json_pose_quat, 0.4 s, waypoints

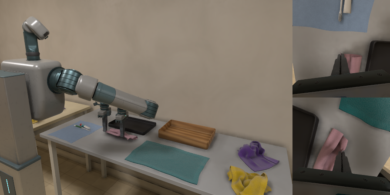R 502 -236 838, -3 0 -100, -98 -20 3, 2. L 513 -70 838, -3 0 -100, 98 20 -3, 2. Base. Camera -642 -1046 1532, 85 45 -28, 47 -88 1
{"right": {"position": [0.502, -0.236, 0.838], "rotation": [0.007, 0.774, -0.634, -0.012], "gripper": 0.002}, "left": {"position": [0.513, -0.070, 0.838], "rotation": [0.013, -0.633, -0.774, 0.008], "gripper": 0.002}, "base": [0.000, 0.000, 0.000]}

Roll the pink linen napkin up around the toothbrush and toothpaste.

{"right": {"position": [0.523, -0.239, 0.859], "rotation": [0.026, 0.773, -0.633, -0.033], "gripper": 0.004}, "left": {"position": [0.534, -0.072, 0.858], "rotation": [0.035, -0.633, -0.773, 0.027], "gripper": 0.000}}
